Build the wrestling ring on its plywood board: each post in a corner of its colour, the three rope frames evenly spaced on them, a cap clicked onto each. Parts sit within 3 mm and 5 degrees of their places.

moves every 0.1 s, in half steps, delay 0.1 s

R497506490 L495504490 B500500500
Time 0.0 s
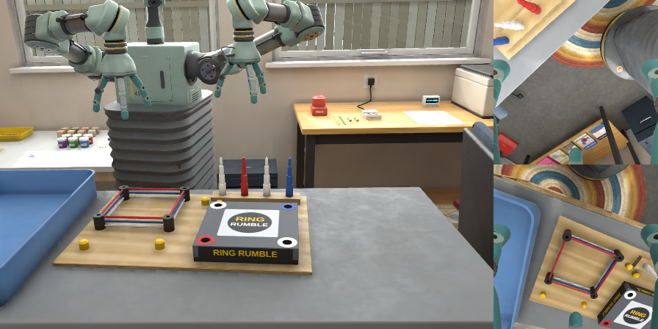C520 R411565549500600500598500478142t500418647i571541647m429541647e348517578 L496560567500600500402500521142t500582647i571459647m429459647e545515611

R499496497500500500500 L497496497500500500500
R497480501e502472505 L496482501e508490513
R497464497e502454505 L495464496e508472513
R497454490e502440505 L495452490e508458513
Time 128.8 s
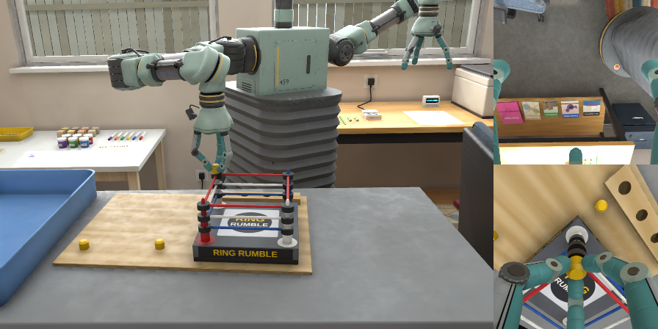C520 R477591501500600500597500523015t500486645i514508645m486508645e414542538 L642549617500600500411500454142t500582647i571459647m429459647e650498683

hold
hold
hold
R499512497
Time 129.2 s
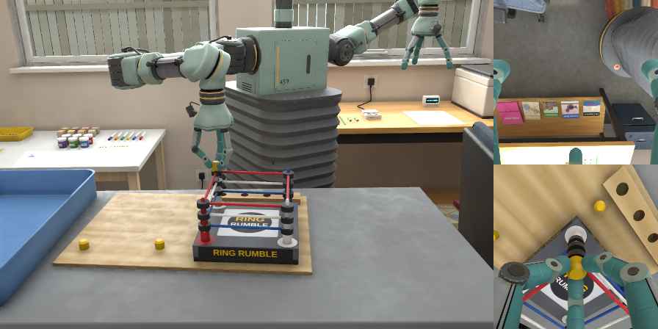C520 R477589501500600500597500523015t500486645i514508645m486508645e414541538 L643549618500600500411499454142t500582647i571459647m429459647e650499683

R498518499t500520488i474485481m526485481
R498516499t500507496i490494495m510494495
Rt500499500i501500500m499500500
Rt500498500i502501500m499501500
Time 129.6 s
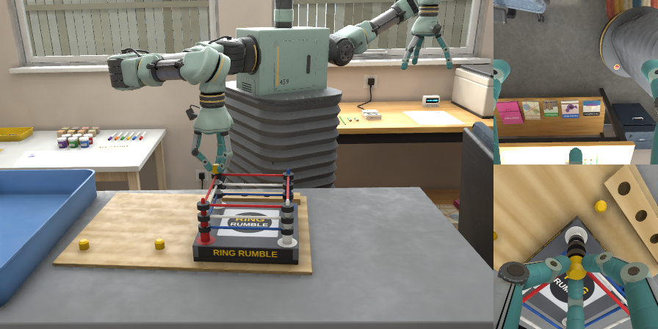C520 R477591501500600500597500523017t500484645i515508645m485508646e414542538 L642548618500600500411500454142t500582647i571459647m429459647e650499683

R498506499t500497500i502502500m498502500
hold
Ri501501500m499501500
hold
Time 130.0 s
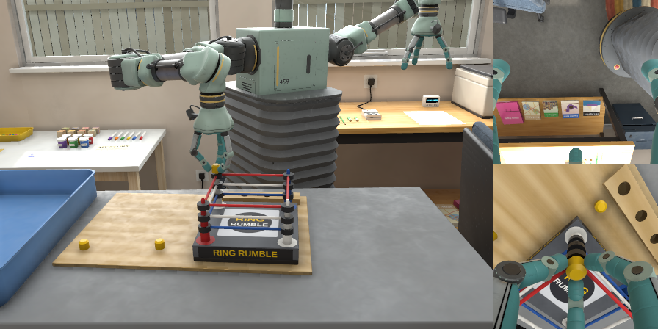C520 R477591501500600500597500523022t500481645i517510645m483510646e414542538 L642549618500600500411500454142t500582647i571459647m429459647e650499683

R497500501t500499500i502501500m498501500
R497482501t500498500
R496460499t500497501i502501501m497501501
R491438490500498500500t500497501i502501501m498501501
R481432481500494500500t500497501i502501501m498501501
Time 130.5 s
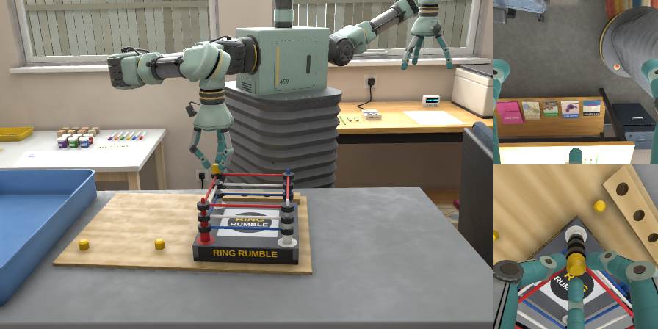C520 R477588501500600500597500523026t500479646i518511646m482511646e414541538 L642548618500600500411500454142t500582647i571459647m429459647e650499683

R465468462500484500500
R449514446501472498500
R437554433500466500500t500499500
R430570427500464500500
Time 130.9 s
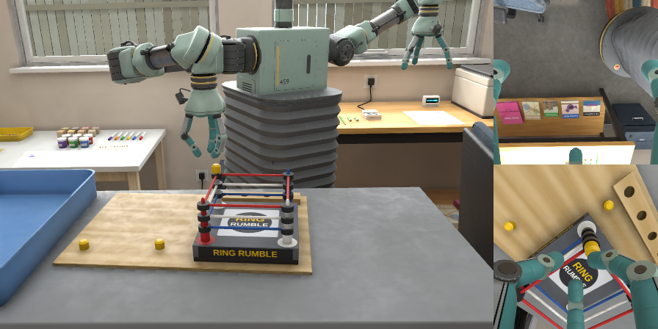C520 R472581496500600500595500532030t500477646i520511646m480511647e414538538 L643549618500600500411499454142t500582647i571459647m429459647e650499683

R429574426500464500500
R429574426500464500500
R431574425500464500500
R433572425500464500500
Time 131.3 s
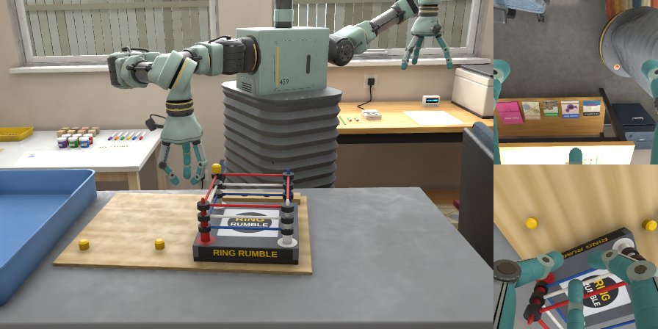C520 R459593482500600500585499552031t500476646i520511646m480511647e414541538 L642548618500600500411500454142t500582647i571459647m429459647e650499683

R439568434498466499500
R447562445498470499500
R465554462
R481546476
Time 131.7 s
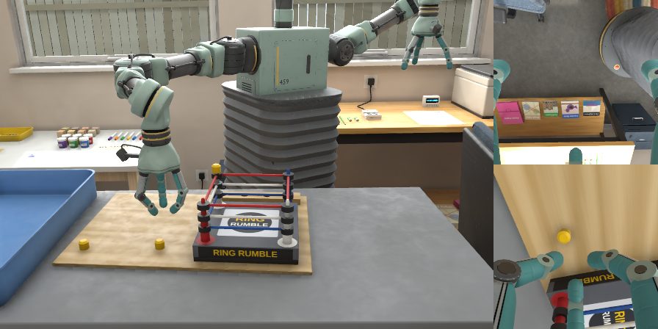C520 R448605470501600501573499569031t500476646i520511646m480511647e419545534 L642549618500600500411500454142t500582647i571459647m429459647e650499683

R491530488499498502500
hold
hold
R496504499
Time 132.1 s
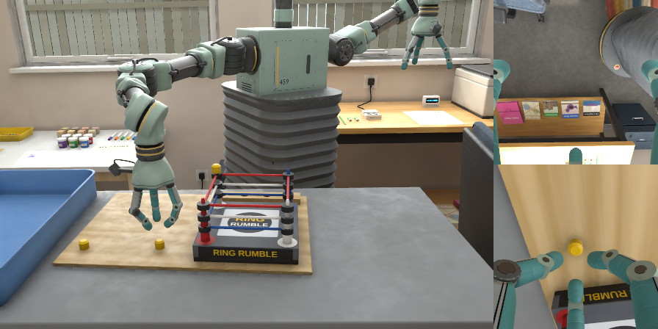C520 R446611468500600500570500572031t500476646i520511646m480511647e421547532 L642549618500600500411500454142t500582647i571459647m429459647e650499683

hold
hold
hold
R499520497
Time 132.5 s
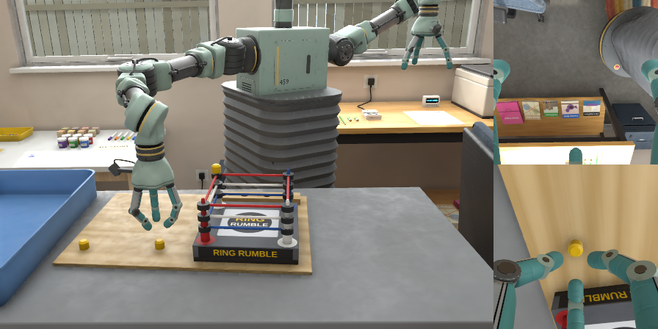C520 R446611468500600500570500571031t500476646i520511646m480511647e421547532 L642548618500600500411500454142t500582647i571459647m429459647e650499683

R499538497
R499554497
R498558495
R497552497
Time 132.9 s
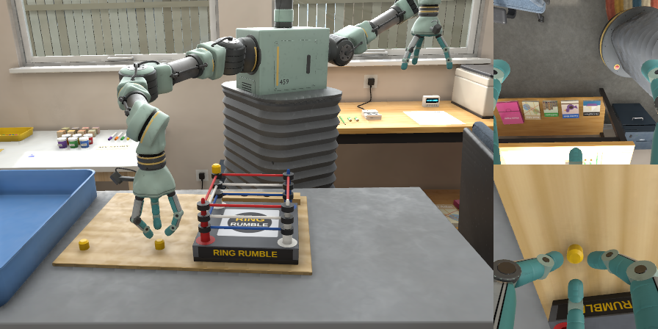C520 R446617468500600500570500572031t500476646i520511646m480511647e422549532 L642549618500600500411500454142t500582647i571459647m429459647e650499683

R499542497
R499526497
hold
hold
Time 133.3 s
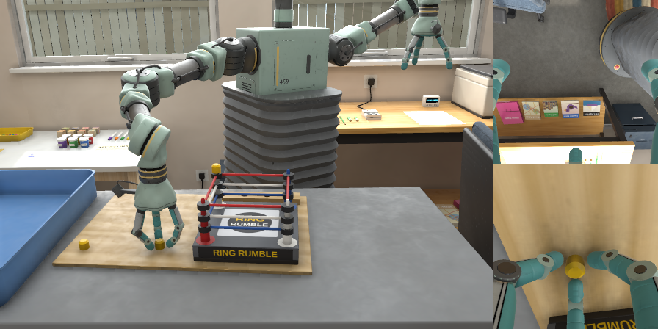C520 R446623468500600500570500571031t500476646i520511646m480511647e423553532 L642548618500600500411500454142t500582647i571459647m429459647e650499683

Rt500504500i497498500m504498500
Ri496498500
Rt500504500m505497500
Rt500504500i496498500m505497500
Rt500504500i496498500m505497500
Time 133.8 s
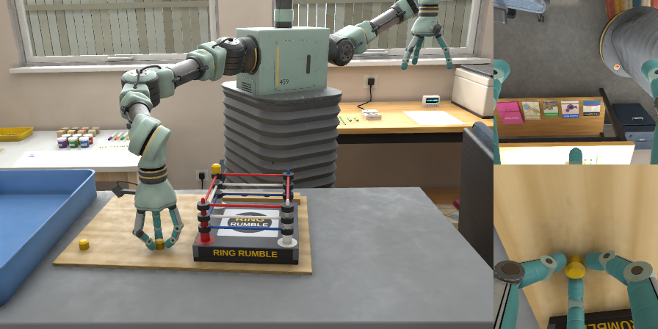C520 R446623468500600500570500571024t500480646i517510647m483510647e423553532 L642549618500600500411500454142t500582647i571459647m429459647e650499683

Rt500504500i496497500m505497500
Rt500505498i493496497m507496496
Rt500516492i480488487m521488486
Rt500526484i468482474m532482473
